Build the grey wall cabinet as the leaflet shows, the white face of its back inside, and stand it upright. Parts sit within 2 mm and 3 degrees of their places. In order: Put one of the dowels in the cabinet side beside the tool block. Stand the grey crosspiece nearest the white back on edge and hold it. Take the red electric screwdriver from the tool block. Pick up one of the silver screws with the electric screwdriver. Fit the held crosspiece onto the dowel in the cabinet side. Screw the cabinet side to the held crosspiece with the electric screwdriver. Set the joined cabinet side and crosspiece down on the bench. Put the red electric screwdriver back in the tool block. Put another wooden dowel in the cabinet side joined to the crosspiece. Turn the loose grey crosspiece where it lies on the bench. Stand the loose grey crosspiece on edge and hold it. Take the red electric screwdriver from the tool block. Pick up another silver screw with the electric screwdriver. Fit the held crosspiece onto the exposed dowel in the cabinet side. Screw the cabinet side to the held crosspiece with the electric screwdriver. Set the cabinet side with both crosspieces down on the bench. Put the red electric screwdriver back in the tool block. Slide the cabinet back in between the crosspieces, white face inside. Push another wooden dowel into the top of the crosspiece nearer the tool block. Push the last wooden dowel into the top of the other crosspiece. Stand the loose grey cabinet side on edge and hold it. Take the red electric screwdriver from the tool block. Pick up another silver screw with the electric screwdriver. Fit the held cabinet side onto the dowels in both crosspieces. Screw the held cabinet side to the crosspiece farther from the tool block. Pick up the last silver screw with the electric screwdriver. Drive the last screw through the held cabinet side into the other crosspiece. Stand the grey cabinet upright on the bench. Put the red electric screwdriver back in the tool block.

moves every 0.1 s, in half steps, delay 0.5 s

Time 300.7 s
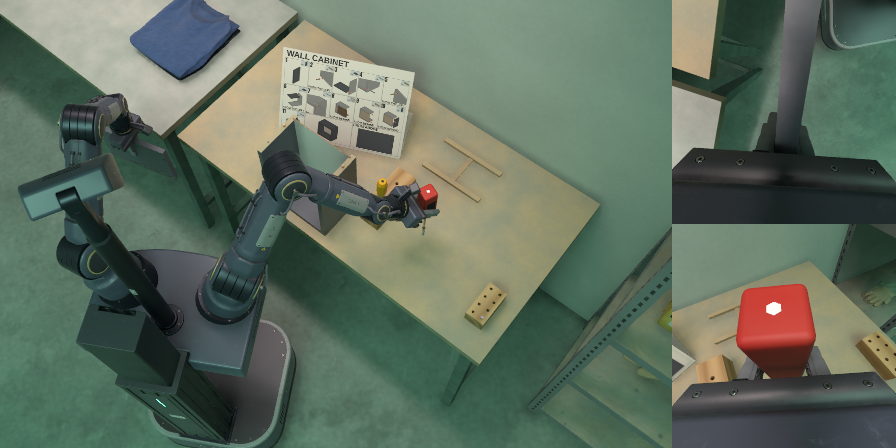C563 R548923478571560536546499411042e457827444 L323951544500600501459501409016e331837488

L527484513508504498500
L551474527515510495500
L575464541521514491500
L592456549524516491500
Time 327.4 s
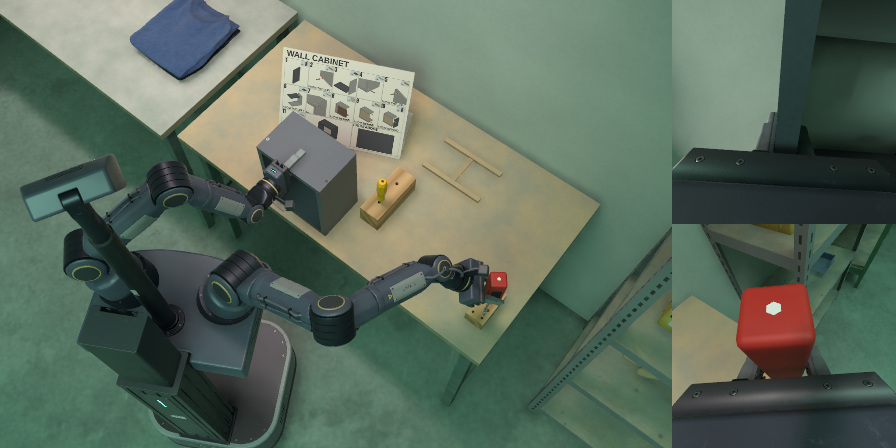C563 R588922411579562496496500400042e481857371 L457914516564500577500600500016e385847452

R407444569500488500500
R409448565500488500500e449444524
R409448565502488501500e449452521
R407446569501488503500e450460515
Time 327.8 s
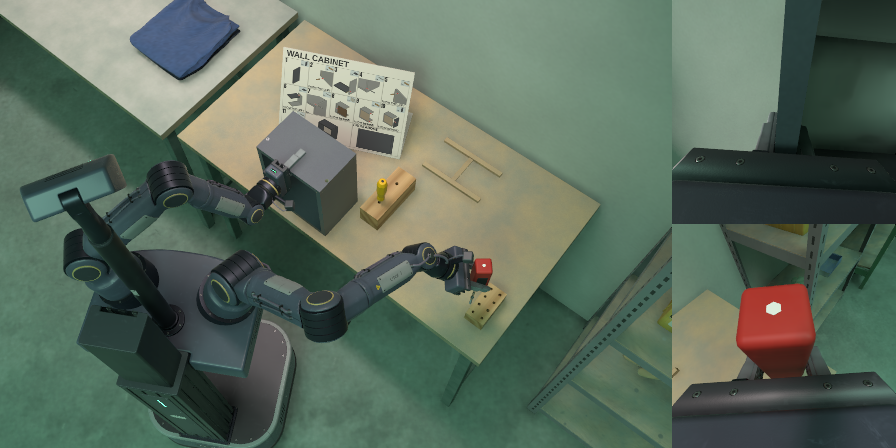C563 R576915420579562501501500400042e477850372 L457914516564500577500600500016e385847452

R407446569499488502500e461476503
R407446569500486500500e474490489
R408444567502486501500e486500485
R408444567502488501500e495504488
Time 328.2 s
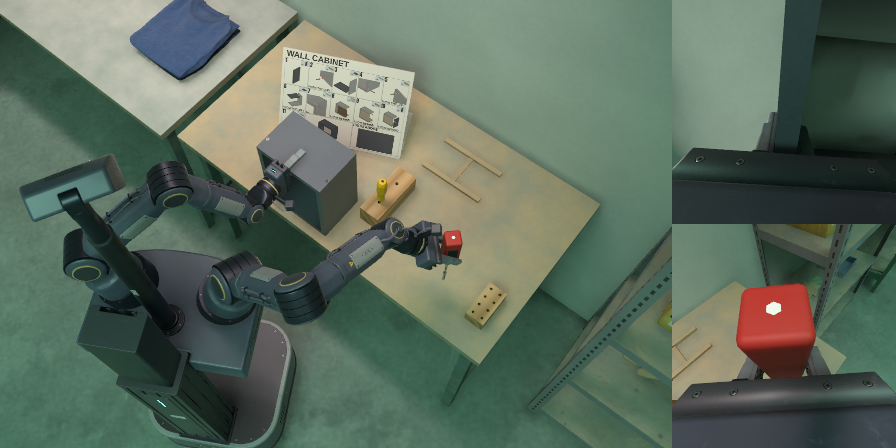C563 R557904435579561508510499401042e465836376 L458914516564500577500600500016e385847452

R408444567500488500500e504502498
R406444570500486500500e506500506
R404444569500486500500e507496516
R408444567500488500500e509492524
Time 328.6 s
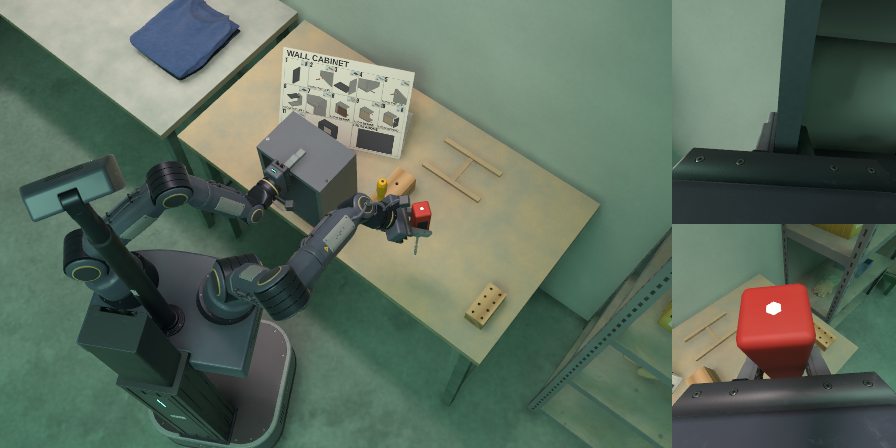C563 R538893450577562515519499402042e456830377 L458914516564500577500600500016e385847452

R407442569503488499500
R407442569503488499500
R405442568500486500500
R405444568500486500500
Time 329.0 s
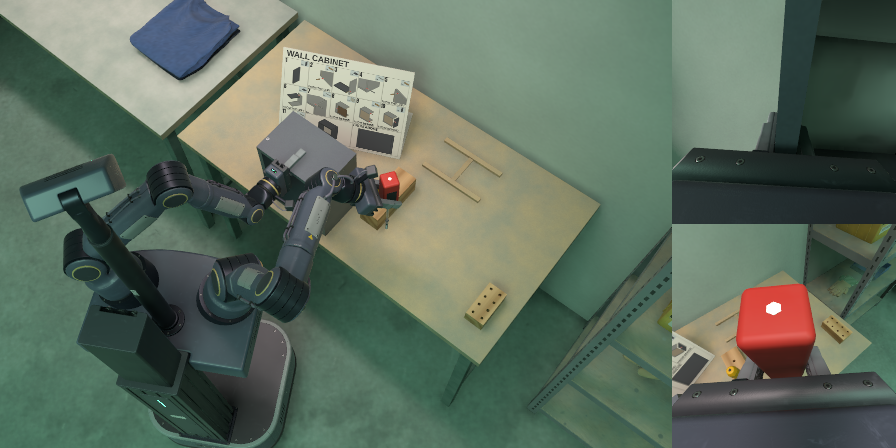C563 R518882464575562522529499404042e456830376 L458914516564500577500600500016e385847452

R410450563502488501500
R420460555502490501500
R443486539500492500500
R467512520
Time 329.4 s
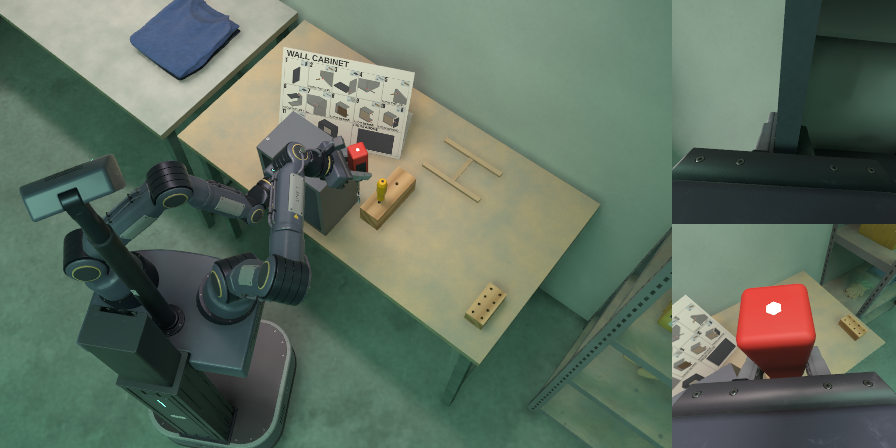C563 R499871479573562529537500407042e457827383 L458914516564500577500600500016e385847452

R487522506
R494518499
R498510496
hold
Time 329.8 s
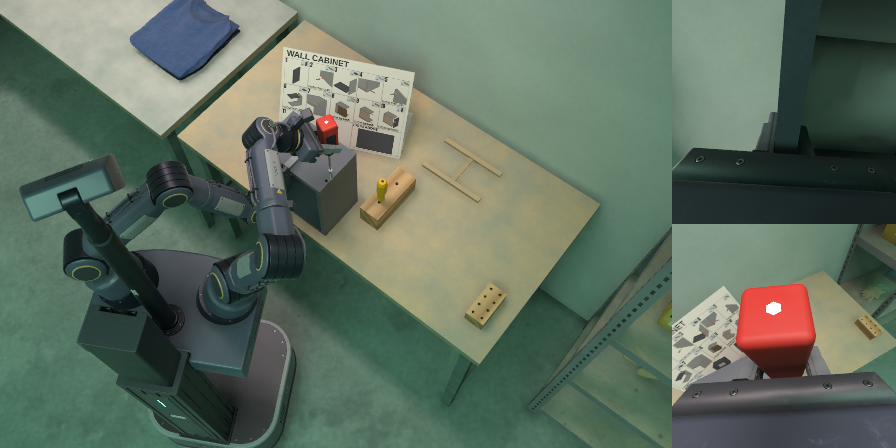C563 R481862493570562535545500411042e455823394 L458914516564500577500600500016e385847452

hold
hold
R497504498501498498500
R498514496
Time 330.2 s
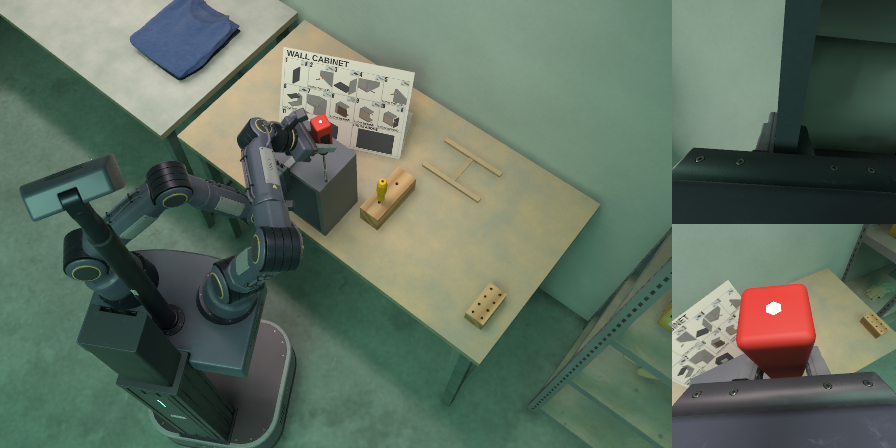C563 R479867494570562536546500411042e454821398 L457914516564500577500600500016e385847452

R498518496
R498518496
R497516498502500501500
R495516497
R495512497
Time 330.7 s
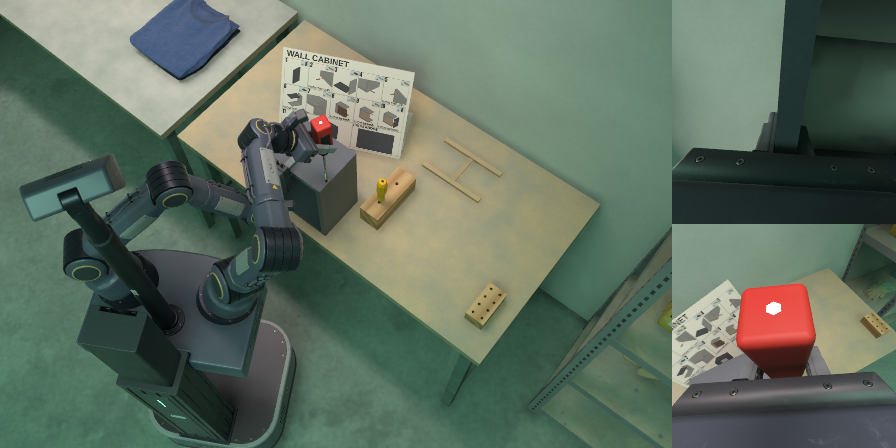C563 R479868495570562536546500411042e454821397 L457914516564500577500600500016e385847452

R497506498
R498502496
R498502496
hold
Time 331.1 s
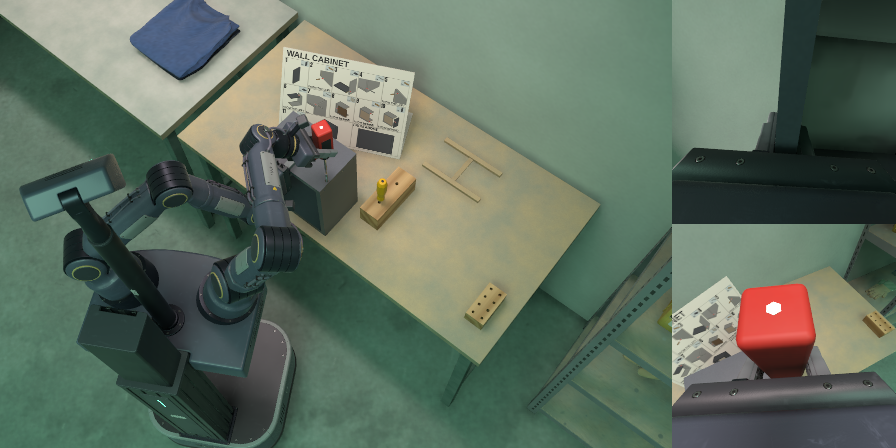C563 R479872494570562537546500411042e454821398 L457914516564500577500600500016e385847452

hold
R498506496
R498510496
R498514496
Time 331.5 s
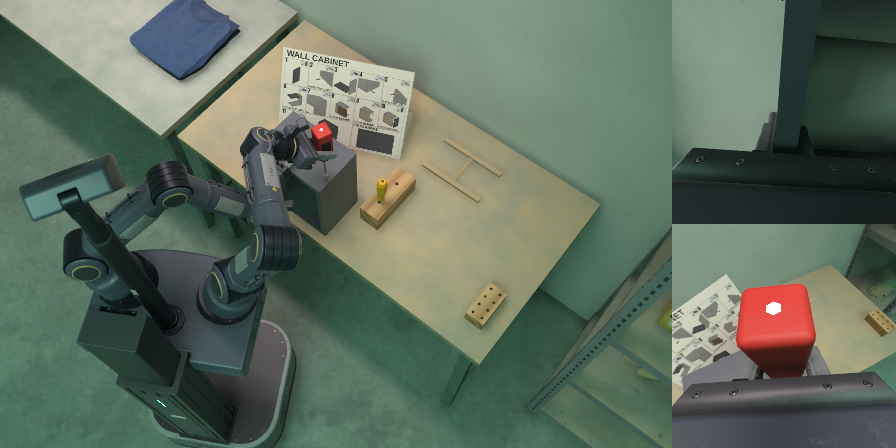C563 R479874494570561537546501411042e453821398 L457914516564500577500600500016e385847452

hold
R499516497
R499516497
R499516497
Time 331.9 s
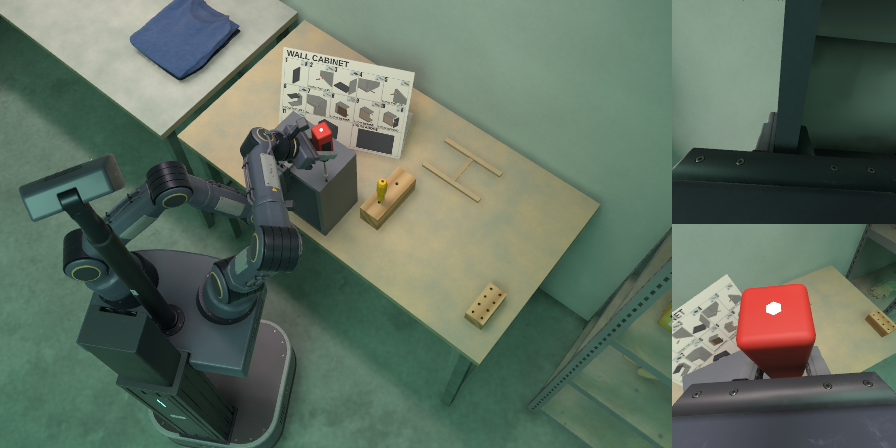C563 R479874494570561538547501412042e453821398 L457914516564500577500600500016e385847452

R499516497
R499516497
R499516497
R499516497
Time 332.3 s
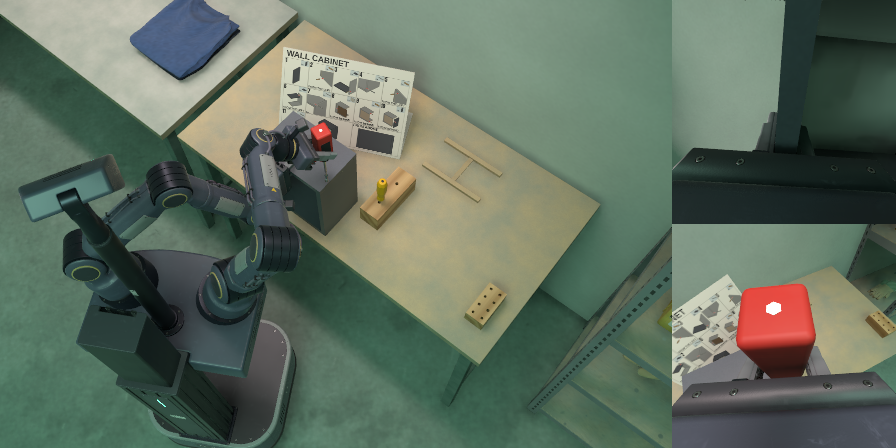C563 R479875494570561538547501412042e453821398 L457914516564500577500600500016e385847452

R499516497
R499516497
R499516497
R499516497
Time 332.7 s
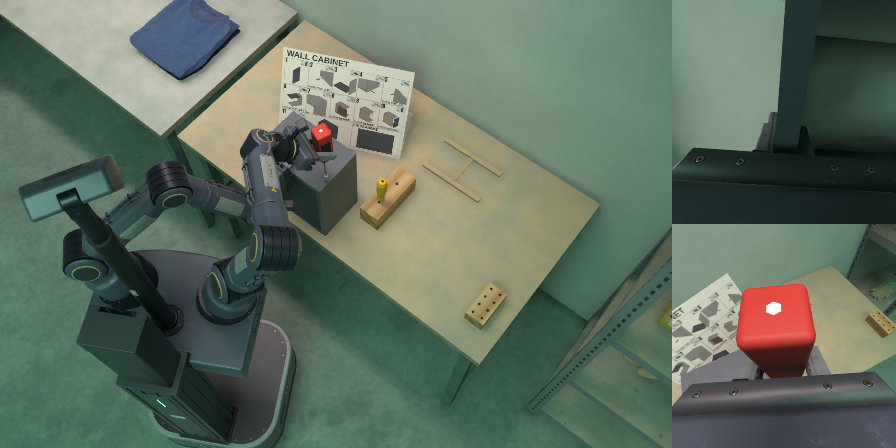C563 R479875494570561538548500412042e453821398 L457914516564500577500600500016e385847452

R500516496
R500516496
hold
R499516497
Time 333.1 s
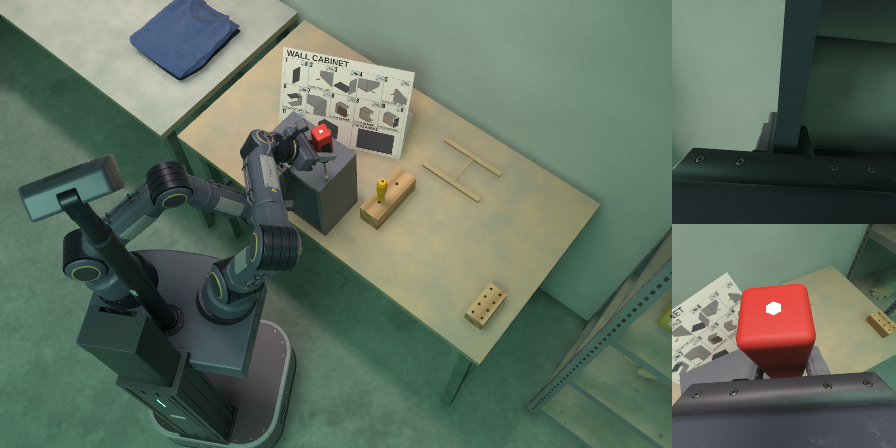C563 R479876494570561538548500412042e453821398 L457914516564500577500600500016e385847452

R499516497
hold
R500516496
hold
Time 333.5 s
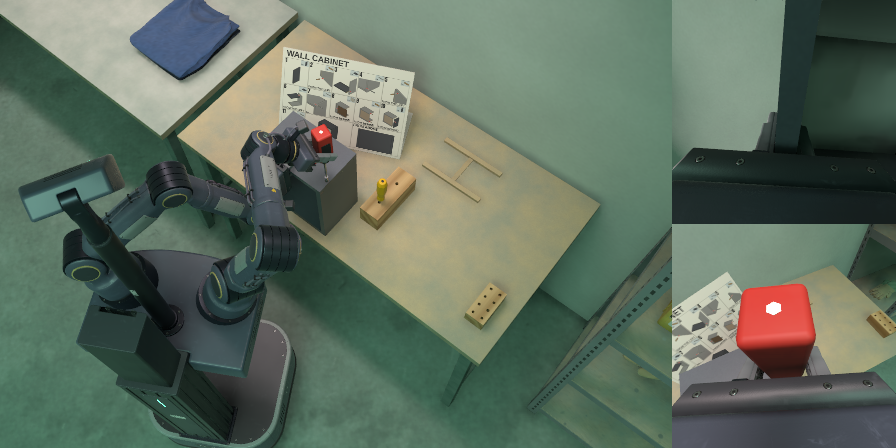C563 R479876494569561538548500412042e453821398 L457914516564500577500600500016e385847452

R500516496
R499516497
hold
R499516497
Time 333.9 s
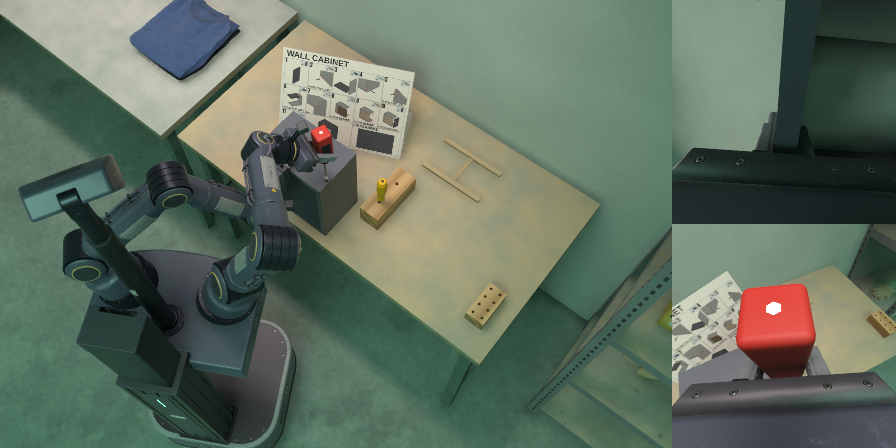C563 R479877494569561538548500412042e453821398 L457914516564500577500600500016e385847452

R500516496
R500516496
R500516496
R500516496
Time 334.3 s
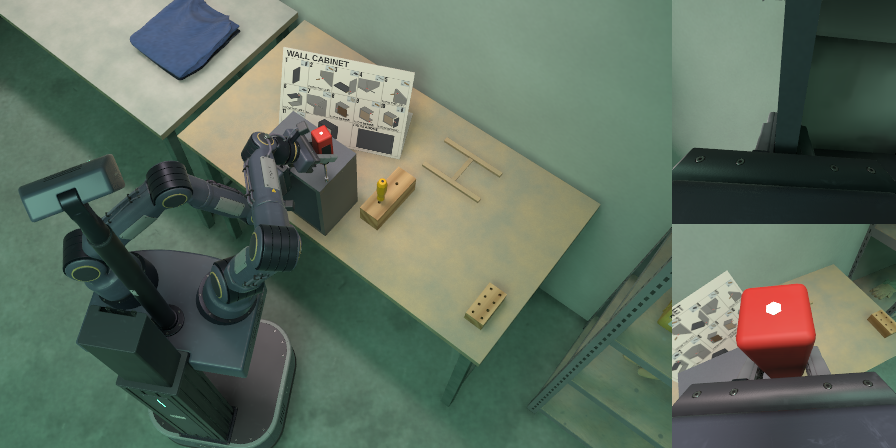C563 R479878494569561539549500413042e453821398 L457914516564500577500600500016e385847452

R500516496
R500516496
R500516496
R500516496
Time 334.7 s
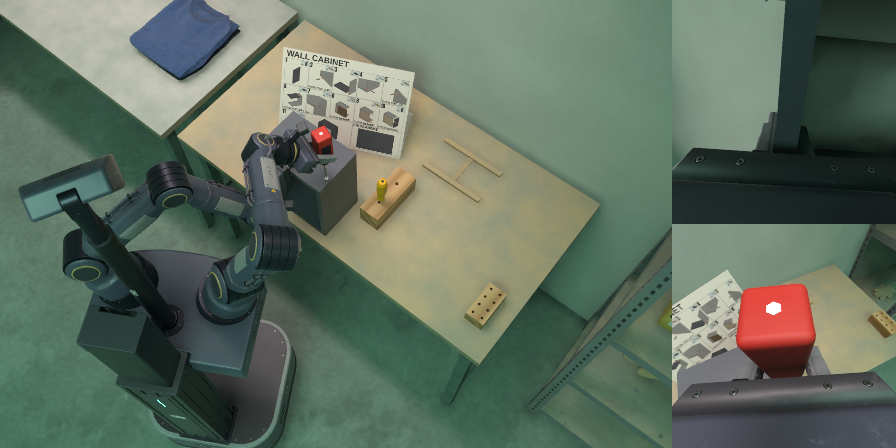C563 R479878495569561539549500413042e453821398 L457914516564500577500600500016e385847452

R500516496
R500516496
R500516496
R500516496
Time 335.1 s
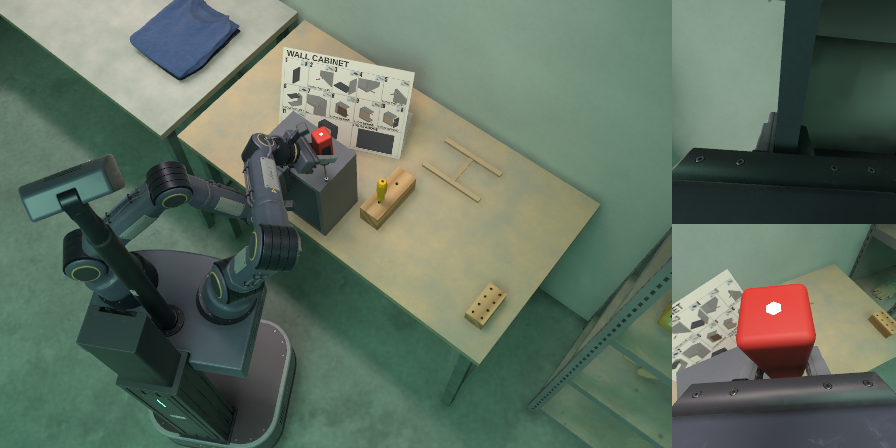C563 R479879495569561539549500413042e453821398 L457914516564500577500600500016e385847452

R500518496
hold
R500518496
hold
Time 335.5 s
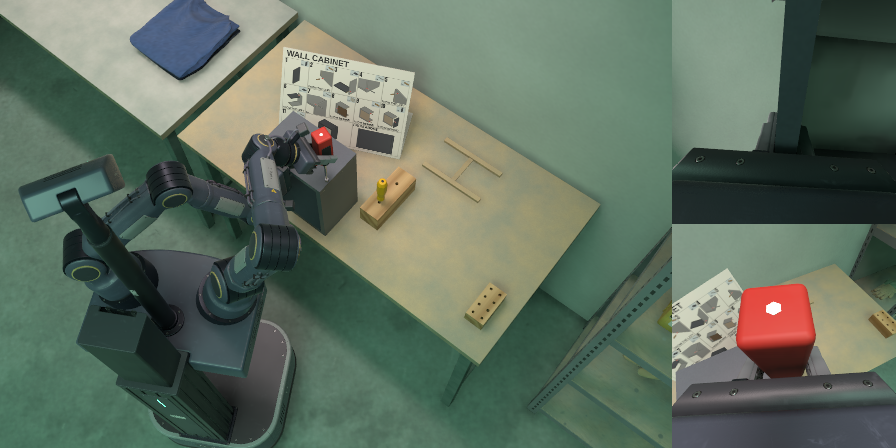C563 R479879495569561539549500413042e453820399 L457914516564500577500600500016e385847452

R500518496
R500518496
R500518496
R500518496
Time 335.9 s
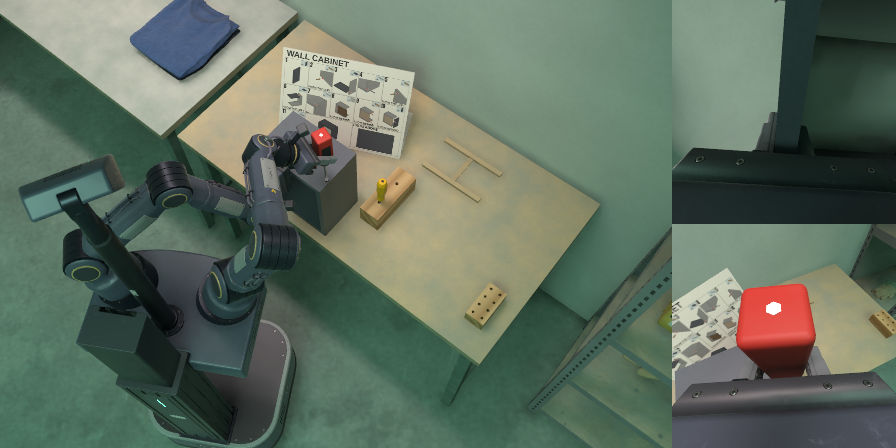C563 R479880495569561539549500413042e453820399 L457914516564500577500600500016e385847452

R500518496
R500518496
R500520496
hold
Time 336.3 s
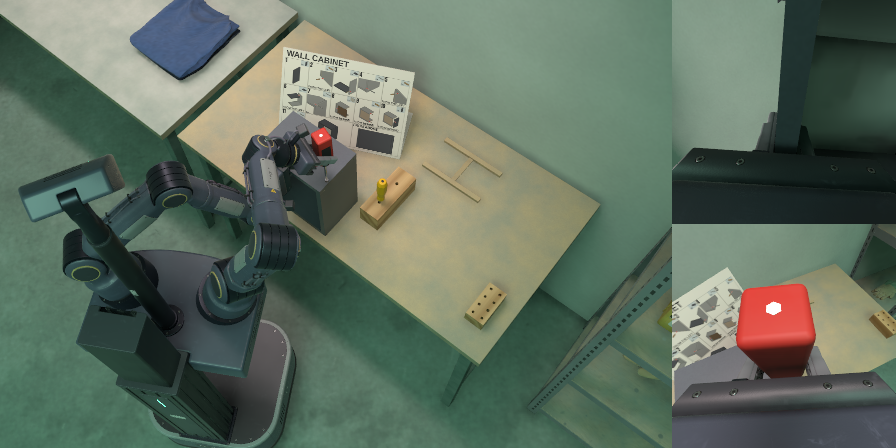C563 R478880495569561539550500413042e453820399 L457914516564500577500600500016e385847452

R501520494
hold
R501520494
hold
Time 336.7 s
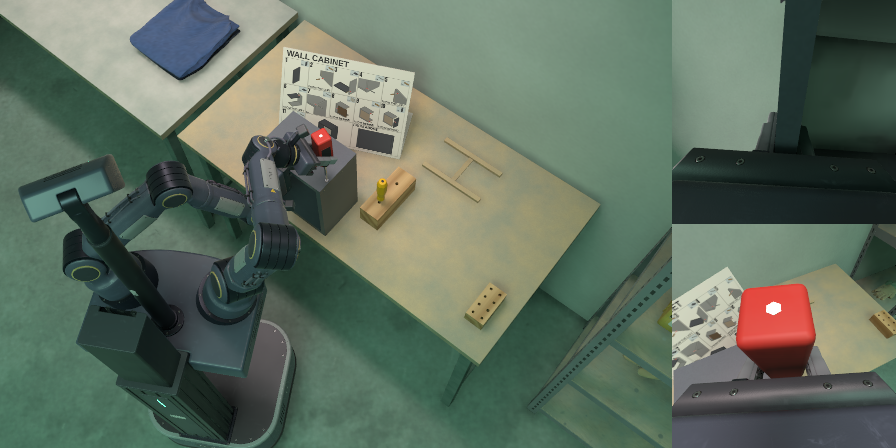C563 R478881495569561539550500413042e453820399 L458914516564500577500600500016e385847452

R500520496
hold
hold
hold
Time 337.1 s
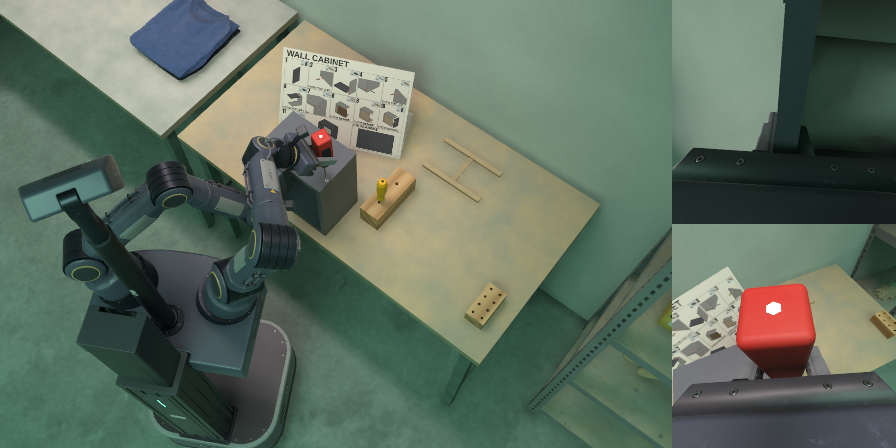C563 R478881495569561540550500414042e453820399 L458914516564500577500600500016e385847452

hold
R501516494
hold
hold
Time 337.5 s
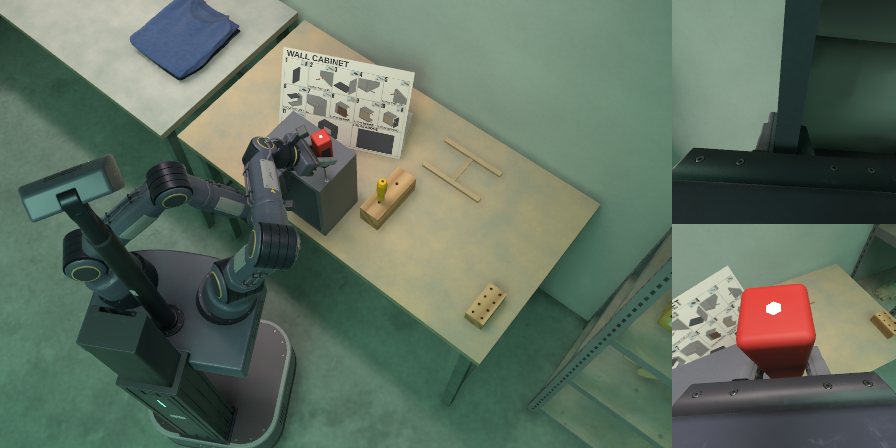C563 R478882495569561540550500414042e452820399 L458914516564500577500600500016e385847452

R500512496501510503500
R499506497501508503500
R499496497500504500500
R498486499500502500500
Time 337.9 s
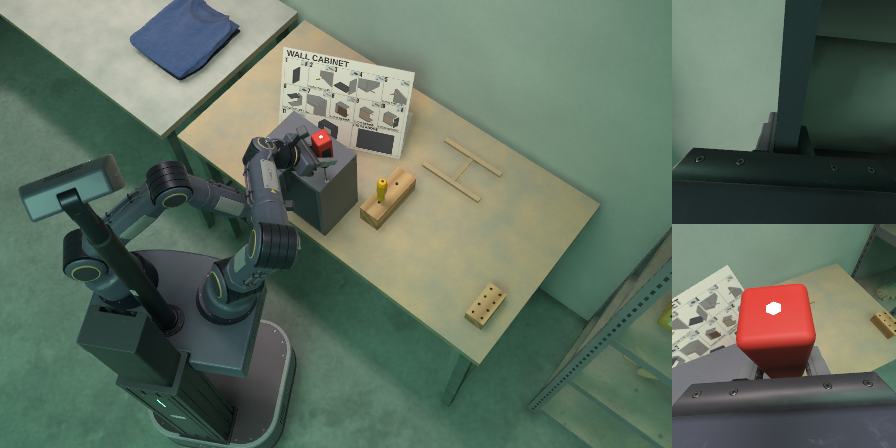C563 R478882495569561540551499414042e453820399 L458915516564500577500600500016e385847452

R497472498
R497458498501502498500
R495450497
R497442498
R496446500
R497460498 L494494503499500497500
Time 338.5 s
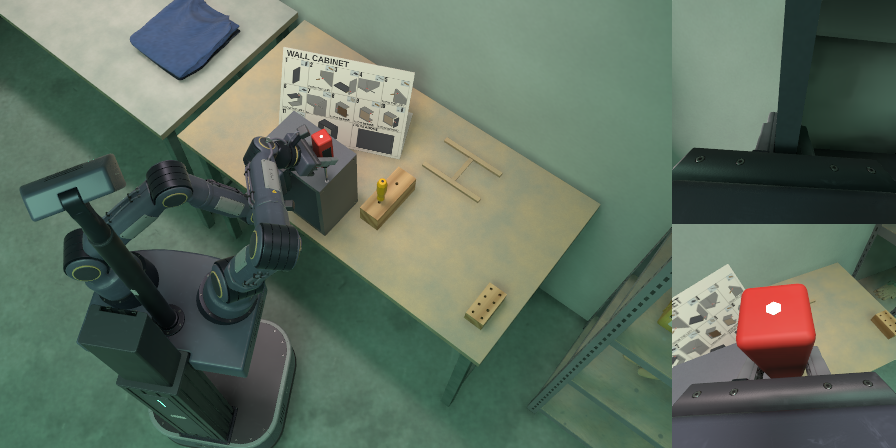C563 R479882495568562540551499414042e453821398 L458914516564500576500600500016e385847452

R497478498 L476486518493500492500e486488513
R497490498 L454478536485500482500e471478530
Re506502501 L440474548480498475500
L435476552479496472500
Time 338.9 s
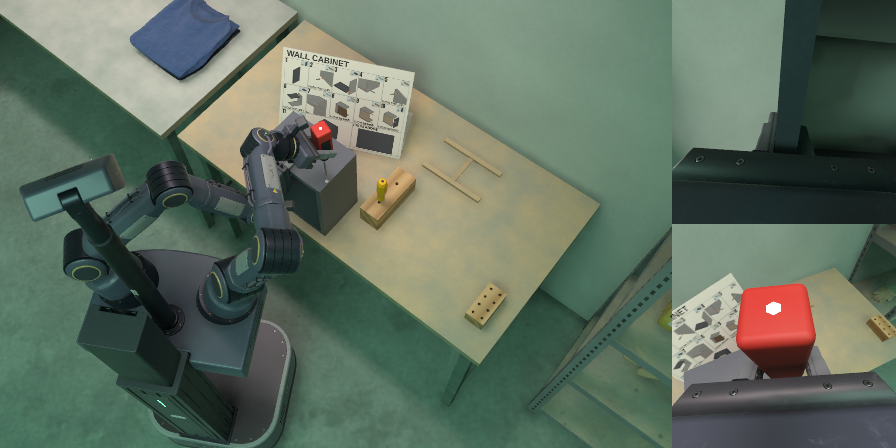C563 R479872495569561540550499414042e454821396 L458915516564500577500600500016e385847452

L437482553478496474500
L434486554478496474500
L431492555478496471500
L432498553479496472500
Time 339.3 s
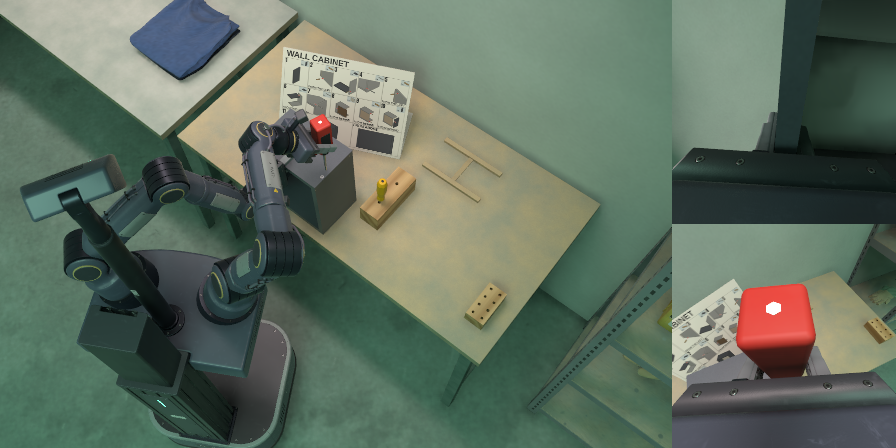C563 R479866495569561539550499414042e454822396 L453913519565500576505600495016e382844455

L430504552479496472500e455502550
L434508550478498474500e460506546
L435514548478498474500
L435518548479498472500
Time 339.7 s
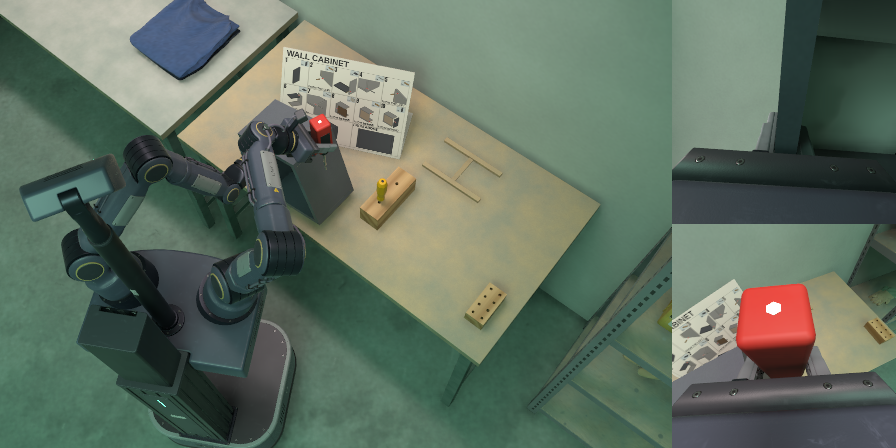C563 R479866495569561540550499414042e455822396 L440909531565500576523595480016e371840467

L436524546481498473500
L438528543480498475500
L441534542481498473500e461532547
L445538540480500475500e465536544
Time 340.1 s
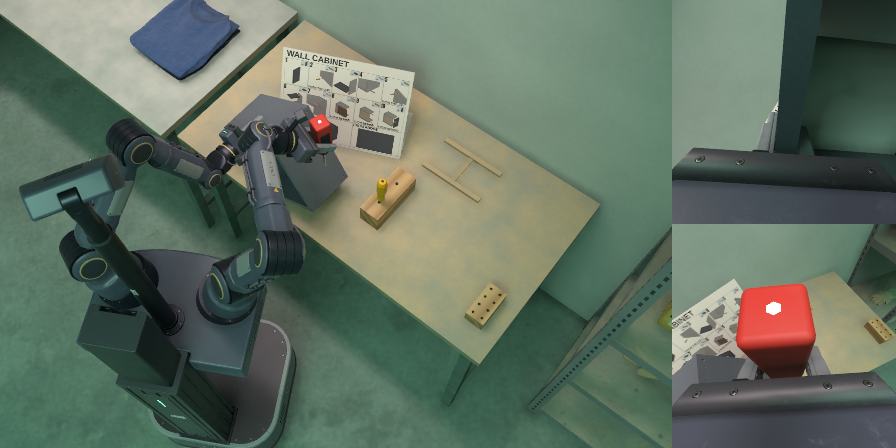C563 R479866495569561540550499414042e455822396 L426909542565500576540585466016e360839477

L446542538481500473500e464542546
L448546537480500475500e464546546
L450544538484498477500e467548541
L453546537484498477500e465552540
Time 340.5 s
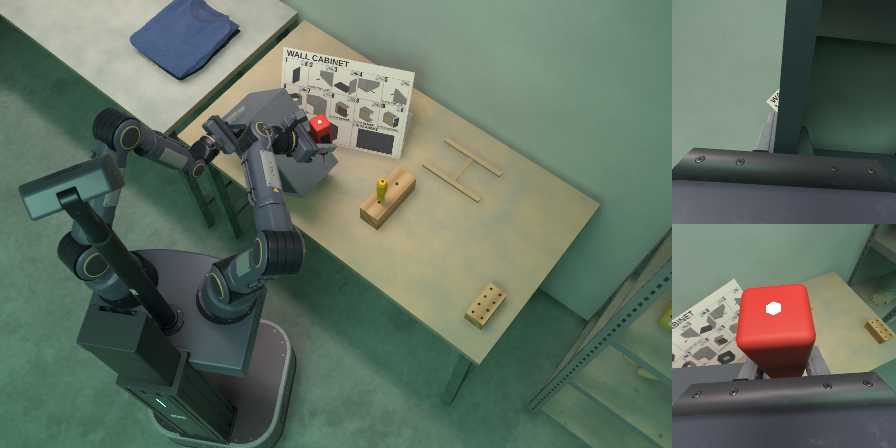C563 R479866495569561540550499414042e455822396 L413914554564500577555569454016e349843489

L456548532485498478500e451558541
L460548530484498479500e432566542
L464546526486498480500e423568536
L468544523488498481500e428566528
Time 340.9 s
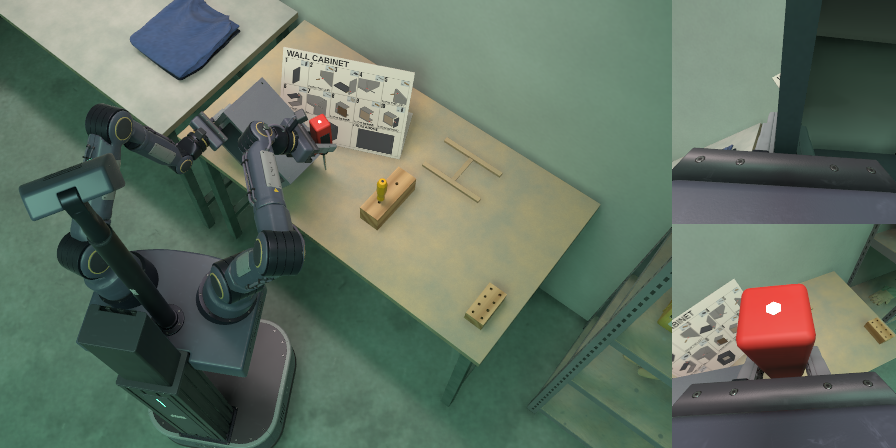C563 R478866495569561540550499414042e455822396 L401923563565500576567548443016e340851498

L473540519488498484500e440564520
L477540516490498485500e450562515
L478538515490498485500e455562511
L479536513492498486500e455560506
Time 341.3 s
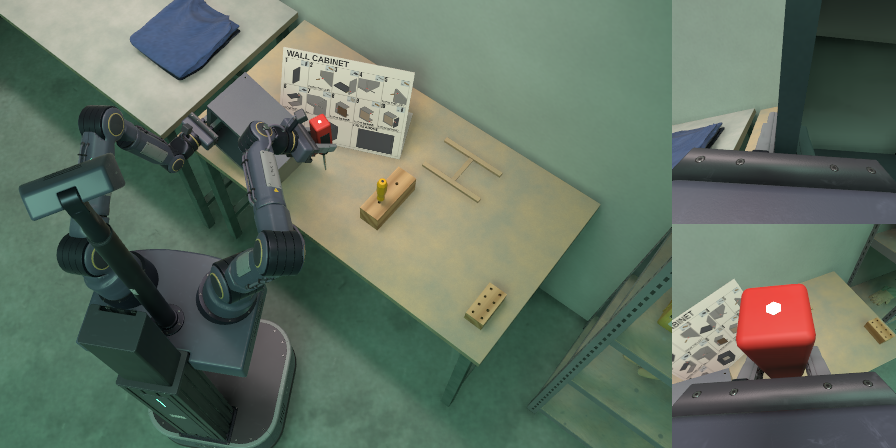C563 R478866495569561540550499414042e455822395 L392935571565500576573527438016e328863507

L482526511494498490500e466548503
L489512507499498495500e477530500
L495500504
hold
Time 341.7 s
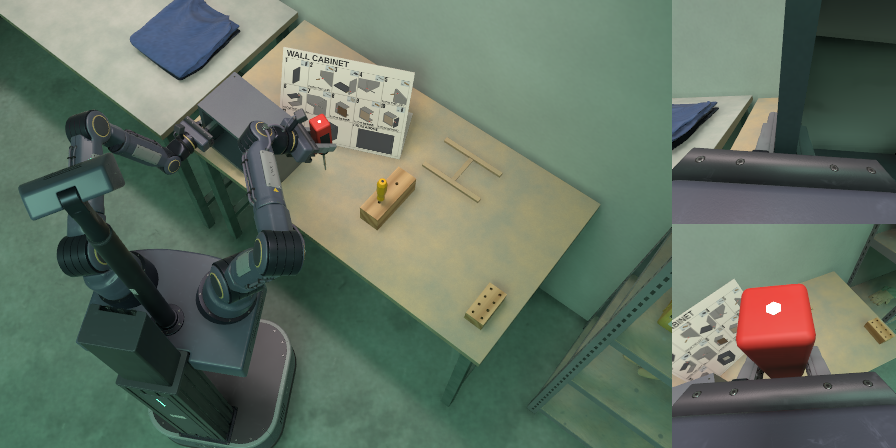C563 R478866495569561540550499414042e455822395 L386946575565500576576510436016e314877512

hold
hold
L497498498500498500534
hold
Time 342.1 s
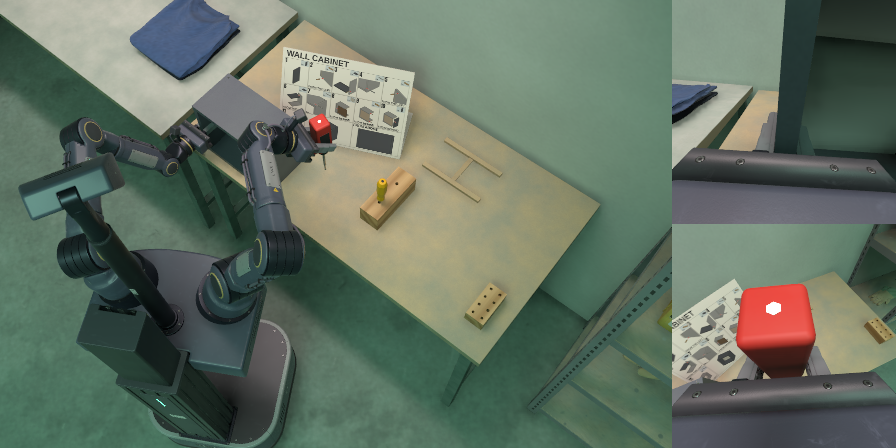C563 R478866495569561540550499414042e455822395 L383953578564500577577500436016e307887513

hold
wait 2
L499502497
hold
hold
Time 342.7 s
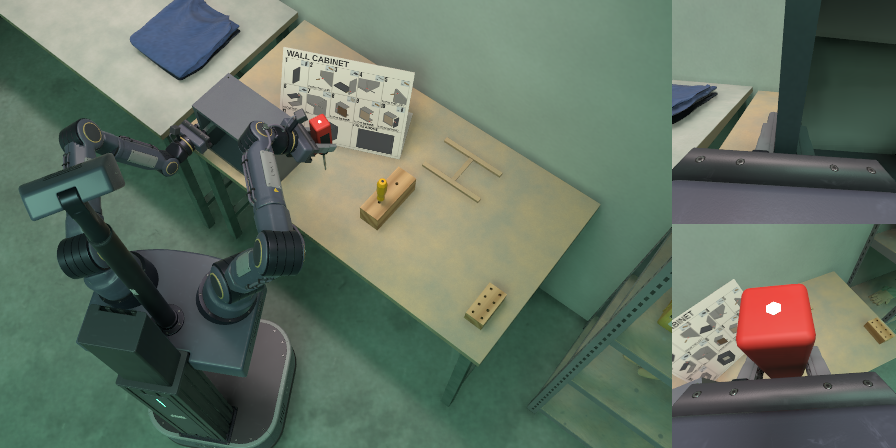C563 R478866495569561539550499414042e455822396 L383953578565499576576500435016e306888513

hold
hold
hold
hold
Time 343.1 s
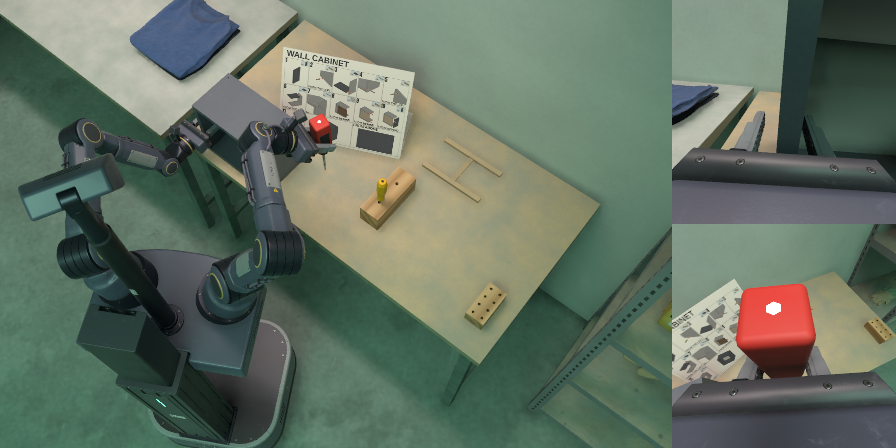C563 R478866495569561540550499414042e455822396 L382952578564499577577500436050e306888513

hold
L501500498
hold
L499498497
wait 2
R504504505501502498500 L493498492
R515512513501508498500 L487498483e477502496
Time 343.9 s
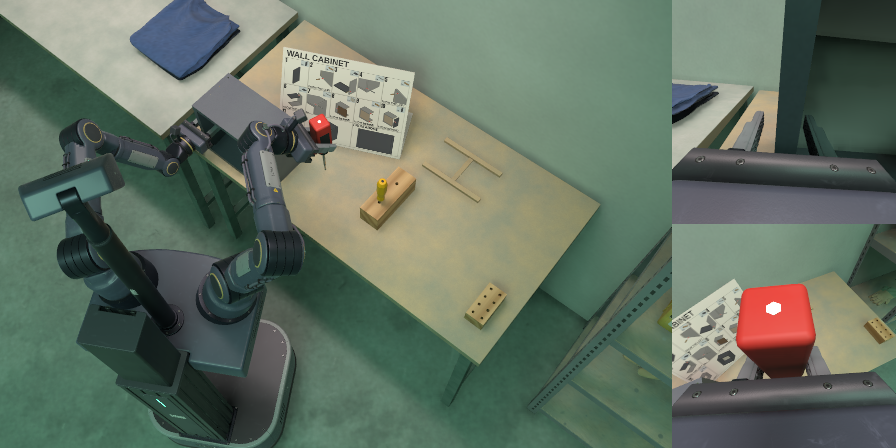C563 R478866495569561540550499414042e455822396 L383953578564500577577500436050e306888513

R530526529500516500500 L472498468e458506492
R544538544502522501500 L460498454e447502488
R553550556502528501500 L450498443500498500500e452490486
R562558561500532500500 L447496437497498501500e458480485
R565560563500534500500 L442494441491492504500
R564560560503532499500 L440490452483486509500
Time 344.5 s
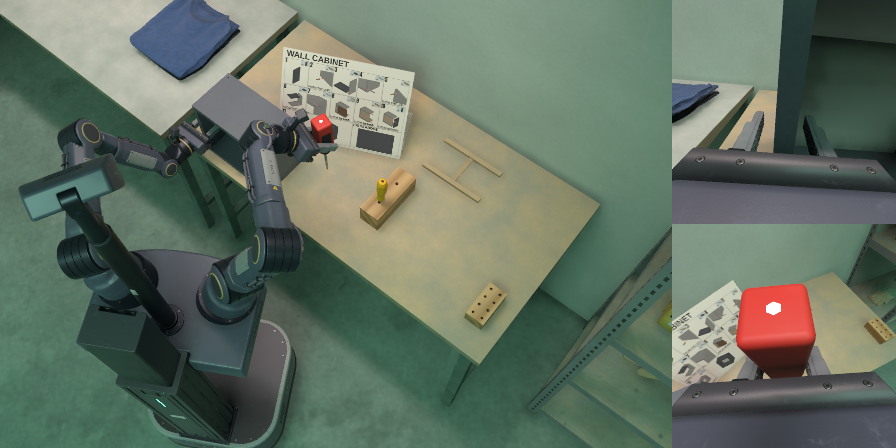C563 R480868497570560538548499412042e454821398 L381953577564500577577500436050e304888512

R567562553503534499500 L437484461474478513500
R568566542500536500500 L435480472466472515500
R567570525500538500500 L440480495463470516500e510398467
R566576510502542501500 L447480520463470516500
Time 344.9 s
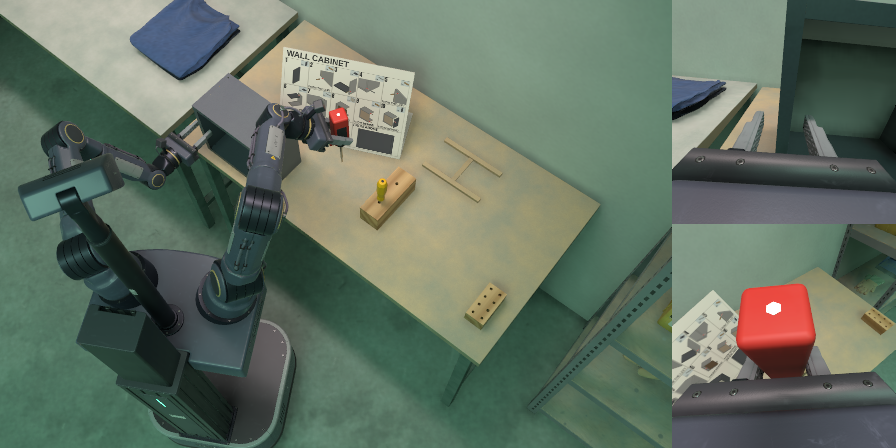C563 R492879509576561523529499404042e443816422 L371953565563501578578499437050e294886509

R567580492502544501500 L456480553465472517500
R567584481500544500500 L458480580465472517500
R563584474500544500500 L464480595466472515500
R555580477500540500500 L468480590470474512500
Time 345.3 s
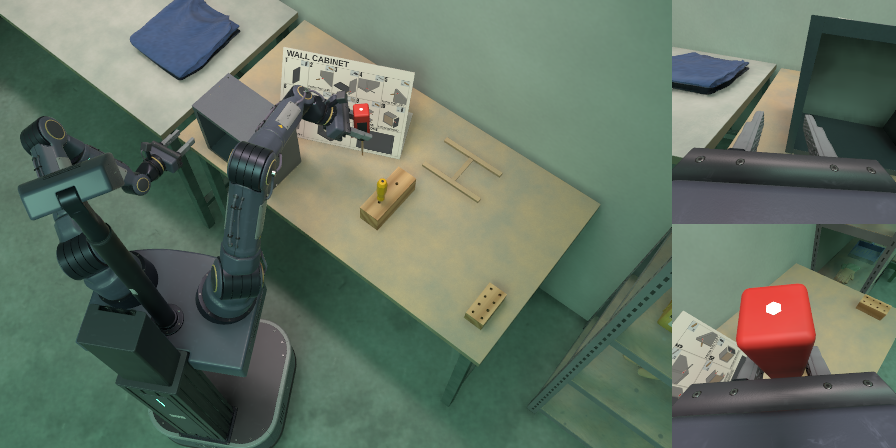C563 R506893521579561503504499400042e438823451 L358950557549521584587496450050e288871504

R538568483500526500500 L480482567479482509500
R518556489501514498500 L488486541487488506500
R504536493 L489492519494494503500
R499520497 L494496506497498501500
